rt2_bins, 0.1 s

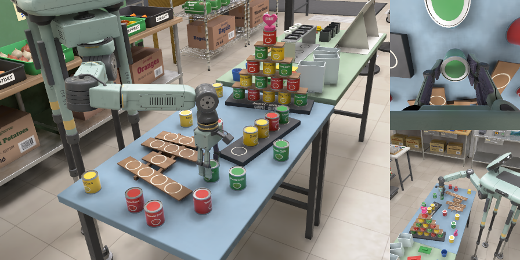R 741 139 45, 0 0 -100, 37 -93 0, 52. Base. Camera 1637 -418 769, -76 43 -48, 53 84 -8

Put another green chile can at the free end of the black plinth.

0 128 129 135 128 128 130 164 128 128 128
